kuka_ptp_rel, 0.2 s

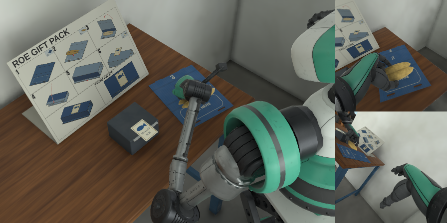R joints 7 103 -29 102 14 42 66, 469 -347 970, 36 44 -82, 52 63 57, 96, tips 15 -12 123, 21 106 124, 4 106 125, -13 107 122, -28 104 102. L joints 12 35 -19 130 22 -78 59, 458 136 891, 9 -38 -92, -97 -24 0, 32, tips 15 -15 124, 14 -78 125, 6 -45 62, -10 -43 56, -22 -42 51. Torso joints 260. Base. Camera -379 596 1953, 59 -25 -77, -40 -92 -1

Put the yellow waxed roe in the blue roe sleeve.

L: PTP_REL {A1 -0.27, A2 -0.02, A3 -0.73, A4 -0.79, A5 1.17, A6 1.92, A7 -1.68}
L: GRIP(16.2)
